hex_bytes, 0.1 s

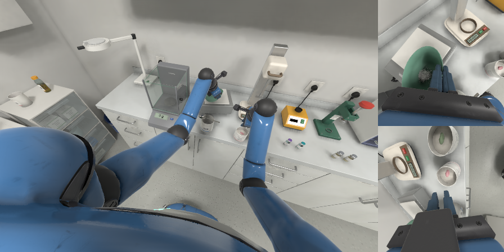R 309 541 449, 7 91 42, -32 41 -85, 16. L 183 509 648, 45 82 36, 40 18 -90, 6. Camera 1579, 0 78 62, 100 0 0

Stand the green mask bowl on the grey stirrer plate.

800800800800800800D358797B388C800800800FFF
